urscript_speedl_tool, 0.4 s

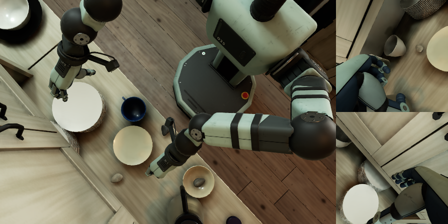R -239 657 155, 0 100 0, -73 0 -68, 81, tips 13 -10 103, 18 89 104, 3 90 105, -11 90 102. L -26 841 -63, 6 99 -12, 79 2 61, 31, tips 13 -10 91, 13 -69 92, 5 -37 62, -9 -34 55. Camera 1048, -1 99 13, 100 1 0

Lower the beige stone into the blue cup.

speedl(in_tool([0.000, 0.000, 0.000, 0.00, 0.00, 0.00]), a=5) # right
rq_move(0) # right
set_thumb([0.000, 0.000, 0.000]) # right
set_index([0.000, 0.000, 0.000]) # right
set_middle([0.000, 0.000, 0.000]) # right
set_ring([0.000, 0.000, 0.000]) # right
speedl(in_tool([0.013, -0.033, -0.030, -0.01, 0.00, 0.26]), a=5) # left
rq_move(156) # left
set_thumb([0.000, 0.000, 0.000]) # left
set_index([0.000, 0.000, 0.000]) # left
set_middle([0.000, 0.000, 0.000]) # left
set_ring([0.000, 0.000, 0.000]) # left
